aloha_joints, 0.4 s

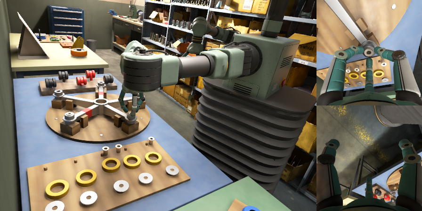R joints 90 36 -78 117 -129 126 126, 428 -144 199, 0 0 -100, 0 100 0, 142, tips 0 -82 147, 71 41 147, -71 41 147. L joints 80 81 -86 127 -127 105 -81, 347 393 107, 0 0 -100, -7 -100 0, 29, tips 0 22 147, 20 -11 147, -19 -11 146. Torso joints 352. Base. Camera -241 957 523, 57 -71 -42, -74 -66 12
[1.403, 1.406, -1.494, 2.210, -2.223, 1.825, -1.406, 0.20, 0.000, 0.022, 0.147, 0.020, -0.011, 0.147, -0.019, -0.011, 0.146, 1.569, 0.634, -1.356, 2.038, -2.252, 2.198, 2.207, 1.00, 0.000, -0.082, 0.147, 0.071, 0.041, 0.147, -0.071, 0.041, 0.147, 0.352, 0.000, 0.000, 0.000]

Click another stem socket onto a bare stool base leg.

[1.415, 1.410, -1.488, 2.208, -2.219, 1.843, -1.422, 0.09, 0.000, 0.013, 0.147, 0.013, -0.007, 0.147, -0.013, -0.008, 0.147, 1.569, 0.634, -1.356, 2.038, -2.252, 2.198, 2.207, 1.00, 0.000, -0.082, 0.147, 0.071, 0.041, 0.147, -0.071, 0.041, 0.147, 0.352, 0.000, 0.000, 0.000]
